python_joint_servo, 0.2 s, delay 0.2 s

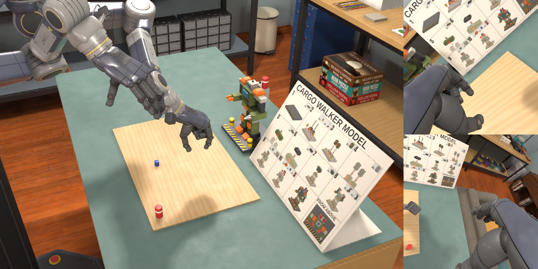R joints -66 83 51 102 -71 -97 -25, 483 -61 411, 0 0 -100, 100 0 0, 96, tips 15 -12 123, 21 106 124, 4 106 125, -13 107 122, -28 104 102. L joints 33 80 -107 89 40 -75 99, 561 170 139, 1 0 -100, -88 -47 -1, 22, tips 15 -21 124, 15 -72 126, 7 -44 74, -10 -40 66, -22 -39 59. Torso joints 697. Base. Camera 827 -809 914, -20 78 -59, 97 25 -1
right.servo_j([-1.153, 1.443, 0.883, 1.784, -1.238, -1.700, -0.445])
right.gripper.move(0.096)
right.move_thumb(0.015, -0.012, 0.123)
right.move_index(0.021, 0.106, 0.124)
right.move_middle(0.004, 0.106, 0.125)
right.move_ring(-0.013, 0.107, 0.122)
right.move_little(-0.028, 0.104, 0.102)
left.servo_j([0.569, 1.398, -1.874, 1.557, 0.706, -1.306, 1.726])
left.gripper.move(0.022)
left.move_thumb(0.015, -0.021, 0.124)
left.move_index(0.015, -0.072, 0.126)
left.move_middle(0.007, -0.044, 0.074)
left.move_ring(-0.010, -0.040, 0.066)
left.move_little(-0.022, -0.039, 0.059)
torso.move(0.697)
base.move(0.000, 0.000, 0.000)

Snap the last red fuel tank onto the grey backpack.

right.servo_j([-1.154, 1.442, 0.883, 1.784, -1.238, -1.700, -0.444])
left.servo_j([0.346, 1.286, -1.915, 1.535, 0.613, -1.352, 1.848])
left.move_ring(-0.010, -0.040, 0.067)
left.move_little(-0.021, -0.039, 0.059)
